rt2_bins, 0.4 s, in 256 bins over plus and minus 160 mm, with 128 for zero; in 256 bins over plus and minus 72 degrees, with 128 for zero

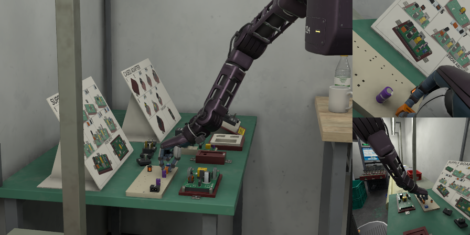R 401 -416 31, 17 -6 -98, 93 -33 18, 0, tips 13 30 104, 13 50 105, 5 37 61, -8 34 54, -18 33 49. Base. Camera 642 1290 579, -15 -96 -22, -99 15 1

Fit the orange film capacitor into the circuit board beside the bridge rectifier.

0 120 142 160 133 126 129 255 128 129 128 128 128 128 128 128 126 128 128 127 128 128 126 128 128 128
